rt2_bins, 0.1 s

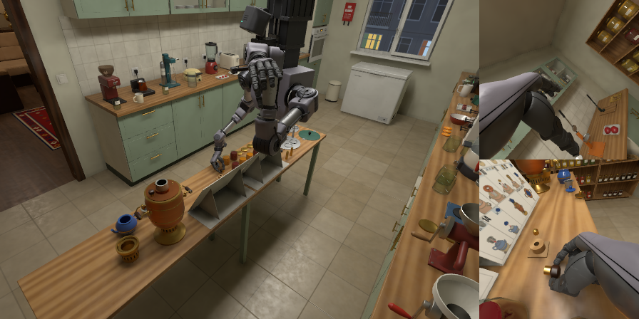R 168 -323 15, -17 60 -78, 98 2 -20, 14, tips 15 26 124, 22 67 125, 5 43 74, -11 40 66, -27 38 60. L 511 433 867, 27 67 -69, -50 -51 -69, 96, tips 15 12 123, 26 -105 124, 5 -106 125, -16 -106 122, -40 -102 103. Base. Camera 973 960 1117, -50 -66 -55, -81 58 4

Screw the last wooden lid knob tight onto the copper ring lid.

0 128 128 128 128 128 126 230 128 128 128 128 127 128 128 128 128 128 128 128 128 128 128 128 128 128 128 128 128 0 128 128 128 128 128 128 128 128 128 128 128 128 128 128 128 128 128 128
